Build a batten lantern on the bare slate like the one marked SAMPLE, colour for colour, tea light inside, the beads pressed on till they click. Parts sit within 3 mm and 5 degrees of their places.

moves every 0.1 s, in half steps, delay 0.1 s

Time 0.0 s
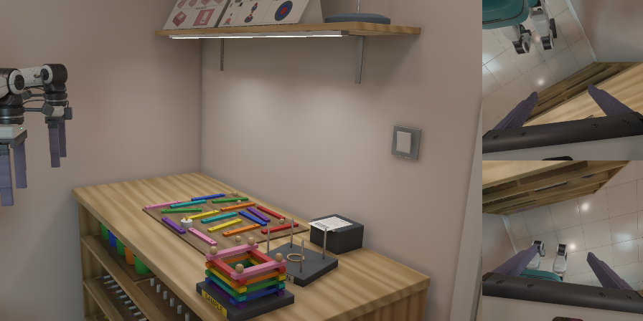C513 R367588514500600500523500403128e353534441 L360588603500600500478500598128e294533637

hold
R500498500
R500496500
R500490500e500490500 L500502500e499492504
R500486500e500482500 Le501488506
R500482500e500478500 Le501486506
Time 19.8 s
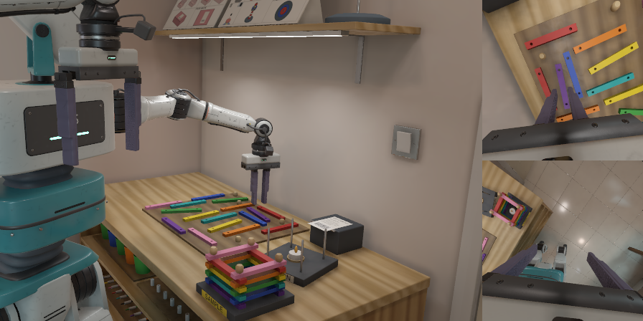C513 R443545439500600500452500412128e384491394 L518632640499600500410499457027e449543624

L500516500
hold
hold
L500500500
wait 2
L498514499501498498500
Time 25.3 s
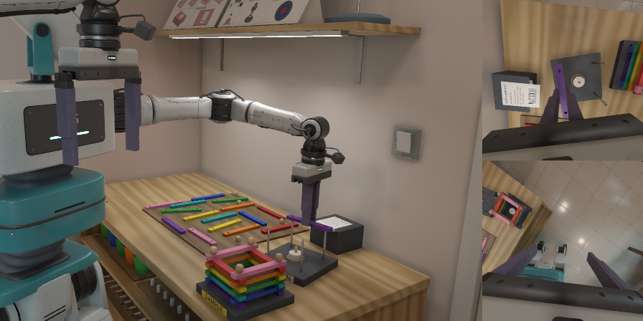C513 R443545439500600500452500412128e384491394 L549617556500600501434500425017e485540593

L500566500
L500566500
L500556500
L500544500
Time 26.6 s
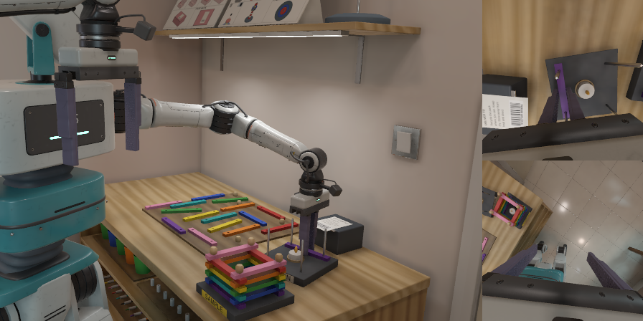C513 R443545439500600500452500412128e384491394 L549637556500600500434500425027e487548590

L500492500
L500476500
L500446500e497472510
L497418501502502501500
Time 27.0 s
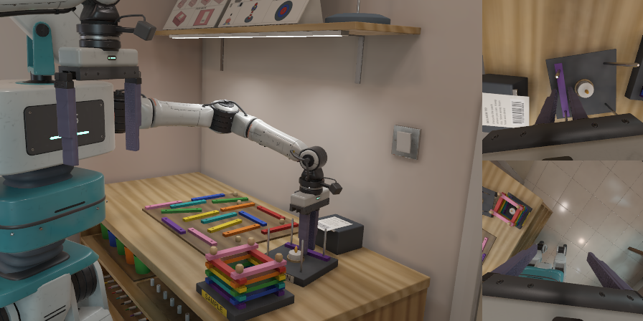C513 R443545439500600500452500412128e384491394 L549634556500600500433500425027e486545591

L487402511502504501500
L469404525503506502500
L449418542502506504500
L431440557502504504500
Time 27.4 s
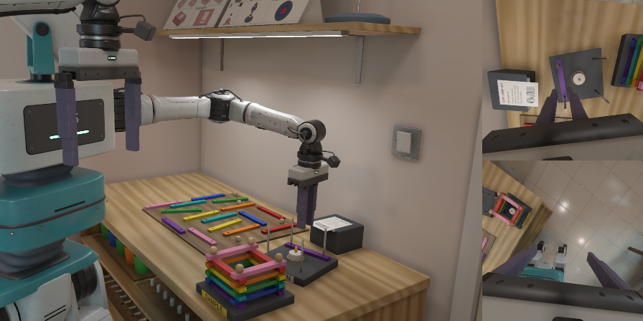C513 R443545439500600500452500412128e384491393 L545613559500600502431501428027e481538600

L420464564501504503500
L413482567501506503500
L409494567502506504500
L405498565502506504500
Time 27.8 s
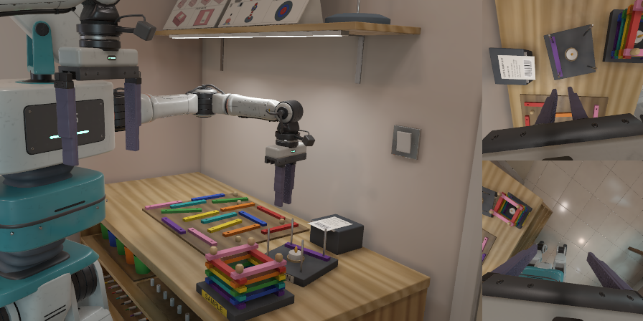C513 R443545439500600500452500412128e384491393 L530606571499600503429501430027e469539612

L405500562502506504500
L404502559502506504500e409524543
L402502555501506505500e405528539
L399502552501504505500e405524530
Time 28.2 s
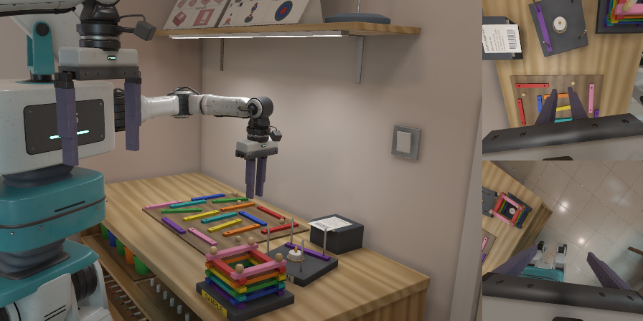C513 R443545439500600500452500412128e384491394 L507606586498600505425501434027e444545626

L399502549502504504500e397516525
L396502545502506504500e392506517
L394500541502506504500e387482510
L393502539502506504500e381470501
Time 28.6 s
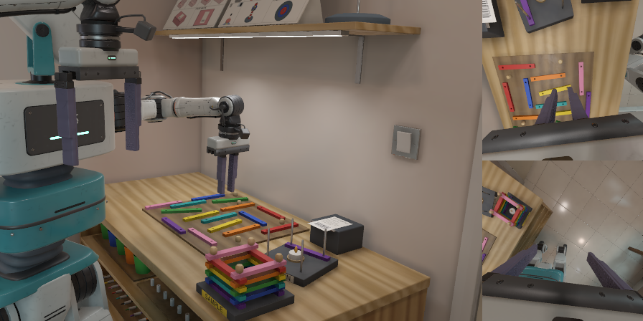C513 R443545439500600500452500412128e384491394 L487606595496600506423501436027e426547630

L395508535502506504500e380478491
L397520532502506504500e381496478
L415526526e402500474
L448526513501502503500e437502481
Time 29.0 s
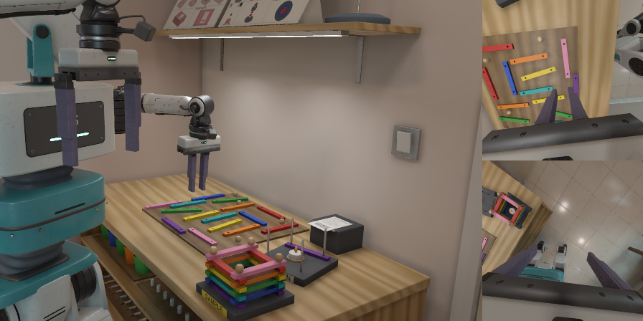C513 R443544439500600500452500412128e384491394 L462609604495600508420501440027e394543626

L470524508e469502489
L478524506502502501500e479476492
L477526507e489410491
L477522507502502501500e512352488
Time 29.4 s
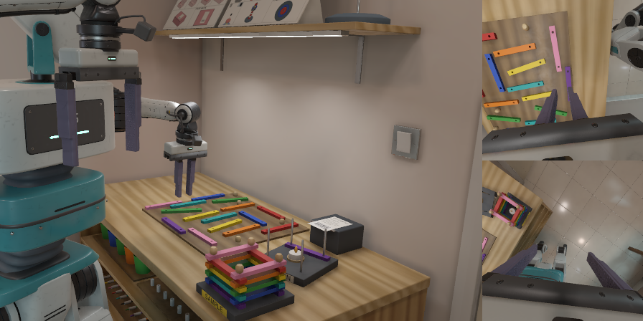C513 R443545439500600500452500412128e384491394 L455615606494599509419501441027e388535624

L477526507e537342480
L475554506500502500500e547402488
L474578505500504500500e549466504
L484570504500504500500e551492512
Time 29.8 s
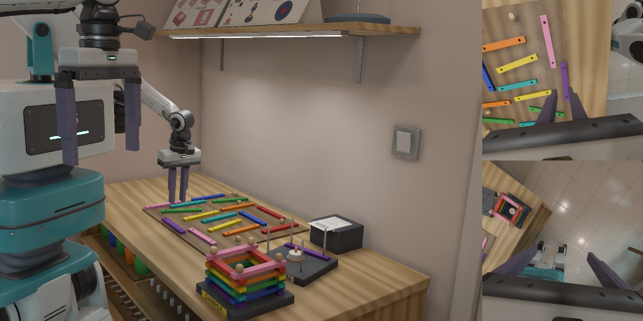C513 R443545439500600500452500412128e384491394 L450622607493599510418501442027e395514622

L492548502e542502511
L497526501502502501500e523508509
L500512500
hold
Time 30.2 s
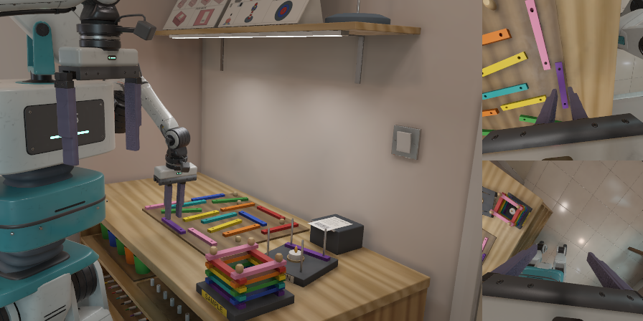C513 R443545439500600500452500412128e384491394 L447633608493599511417500444027e404514624

hold
hold
L500512500498500499500
L500526500
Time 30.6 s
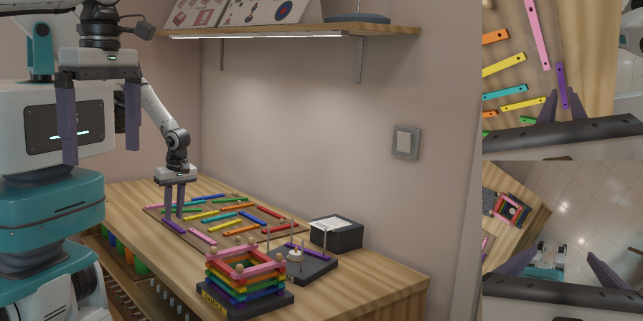C513 R443545439500600500452500412128e384491394 L448634608493599511417500444027e404515624

L500528500
L500522500
L500514500
L500510500
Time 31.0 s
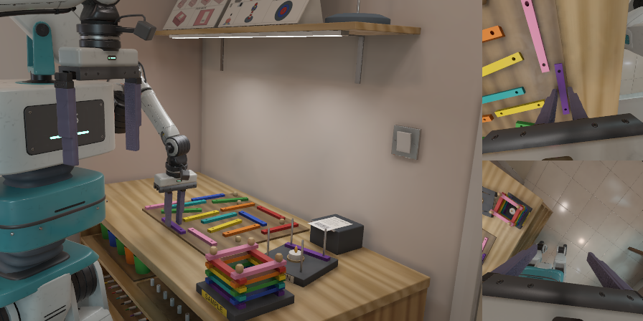C513 R443545439500600500452500412128e384491394 L448639608493599510417500444027e407517626

hold
hold
L500500500500500500473
hold
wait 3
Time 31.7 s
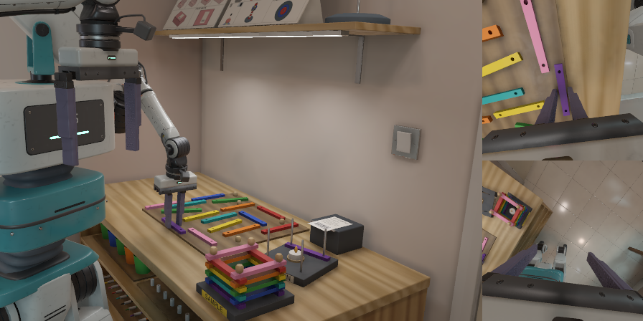C513 R443545439500600500452500412128e384491394 L448640608494599510417500444027e408518626

hold
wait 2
L501484498
L507466497
L527448486500498500500e490486494
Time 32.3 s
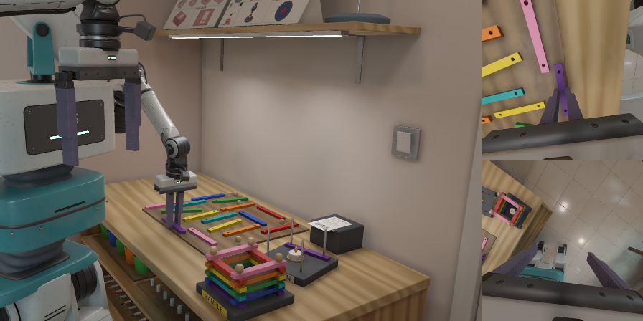C513 R443545439500600500452500412128e384491394 L448639608493599510417500444017e407517626

L550438474500496500500e505496499
L570438465500494500500e531508507
L580444459499494502500e553520513
L587448456500494500500e566528514
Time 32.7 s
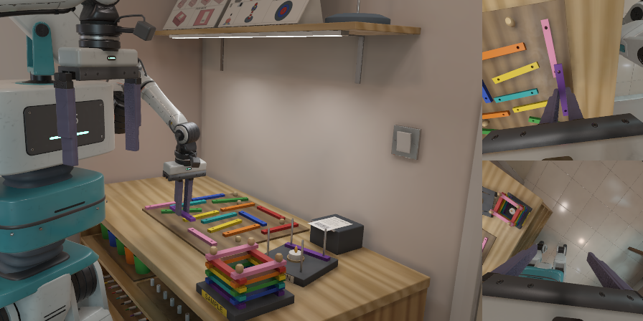C513 R442545439500600500452500412128e384491394 L457627603493599510419501442017e409516626

L587454452500494500500e576534513
L587458447500492500500e585538509
L588462446500492500500
L587466445500494500500
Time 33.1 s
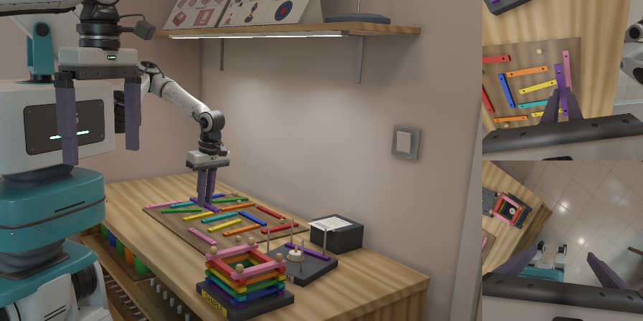C513 R443545439500600500452500412128e384491394 L476616592492599510422500438017e425523628

L584470441499494497500
L581476434499494497500
L580482429501494498500
L579488426500494500500
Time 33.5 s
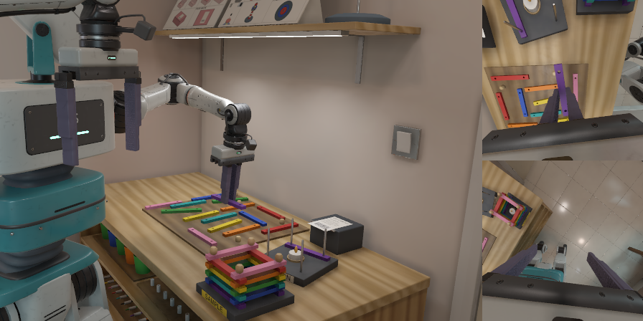C513 R442545439500600500452500412128e384491394 L496609577492599509425500434017e452536623

L576492424500494500500
L572496419501494498500
L571502416501492498500
L567506414499492497500e577532422
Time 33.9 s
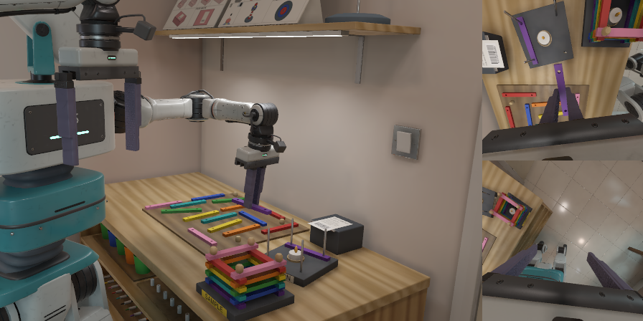C513 R443545439500600500452500412128e384491394 L513607560491599509429500430017e472548609

L565508415499494497500e566526421
L561510418499496497500e557524420
L551518426500496500500
L538518444499496497500
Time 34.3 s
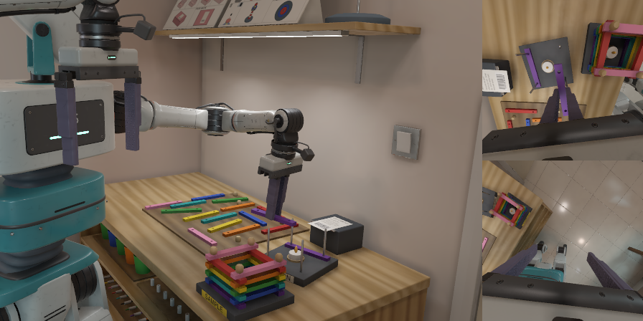C513 R443545439500600500452500412128e384491394 L525609544490599508432499427017e483552595

L524514463
L512508484499498497500
L506504494
hold
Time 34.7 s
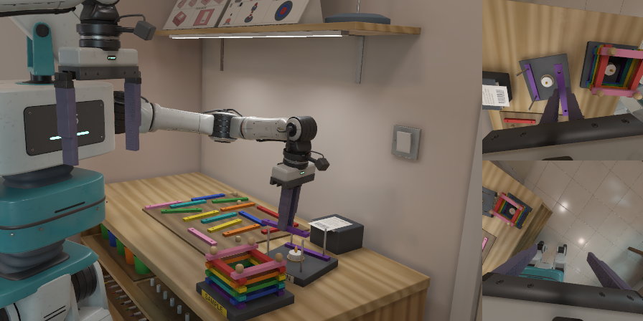C513 R443545439500600500452500412128e384491394 L531612535491599508434500425017e488554586

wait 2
L500500500
L500502500
L500508500
L499514502501502503500
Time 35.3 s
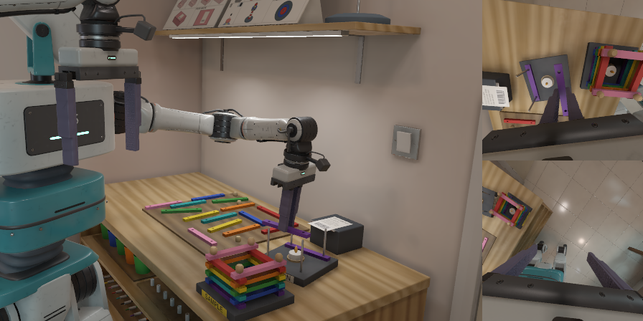C513 R443545439500600500452500412128e384491394 L531612535491599508434500425017e488554586

L499520502
L500526500500500500500
L501540498
L500556500
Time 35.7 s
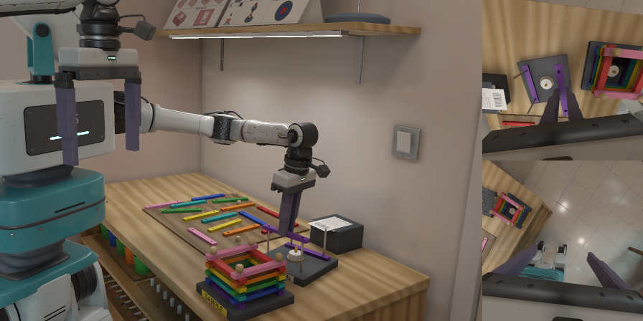C513 R443545439500600500452500412128e384491394 L531616535490599508433500426017e488556585

L500566500
L500566500
L500556500
L500544500
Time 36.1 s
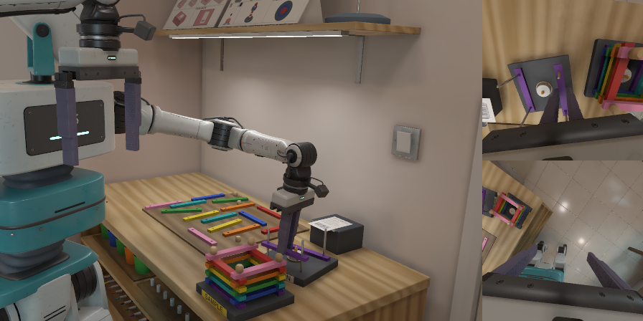C513 R443545439500600500452500412128e384491394 L531631535490599508433500426017e487561585

L500530500
L500518500
L500508500
hold
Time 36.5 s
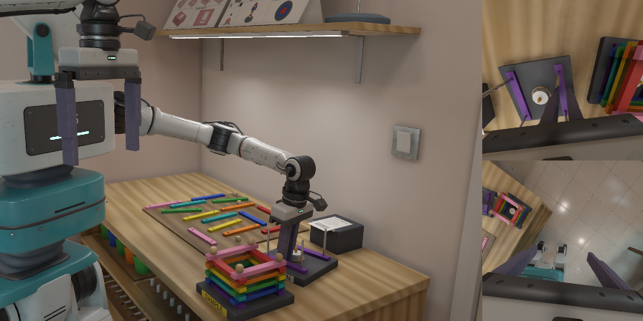C513 R443545439500600500452500412128e384491394 L531637535491599508433500426017e487563584

hold
L500502500500500500510
hold
hold
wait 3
